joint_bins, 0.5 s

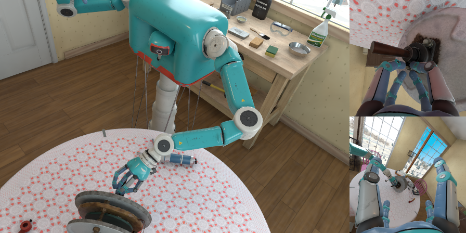R joints 54 51 5 124 102 -62 111, 379 -144 630, 31 95 -7, 91 -32 -27, 126, tips 0 -73 123, 72 0 123, 0 72 123, -72 0 123. L joints 37 64 -52 98 27 -36 10, 595 363 168, 80 -11 -59, -32 76 -57, 15, tips 0 15 122, 15 0 122, 0 -13 121, -13 0 121. Torso joints 505. Camera 856 741 986, -56 -43 -70, -70 70 13

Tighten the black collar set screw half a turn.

128 128 128 128 128 128 128 255 128 128 128 128 128 128 128 128 128 128 128 128 126 122 136 134 114 104 143 41 128 129 129 130 128 129 128 125 129 125 128 129 128
